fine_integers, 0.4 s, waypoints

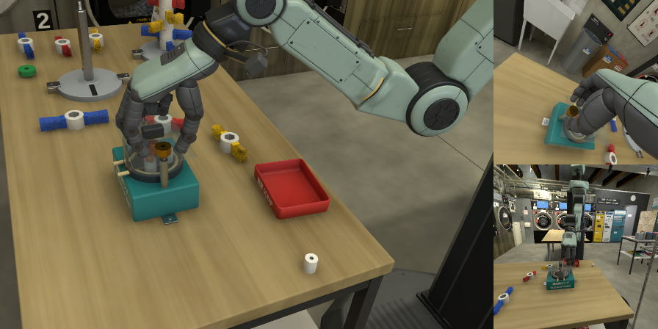R 688 -136 140, 5 -1 -100, 98 -21 5, 38, tips 18 26 149, 30 83 150, 8 84 150, -13 48 79. Camera 837 472 567, -35 -72 -59, -92 39 8
68837,-13636,13957,24197,19462,458,3846,1816,2588,14860,3041,8338,14971,846,8350,15034,-1335,4823,7938

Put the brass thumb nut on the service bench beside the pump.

68652,-13482,13965,24194,19478,446,3607,1897,2803,14834,3038,8327,14970,844,8357,15030,-1338,4840,7913
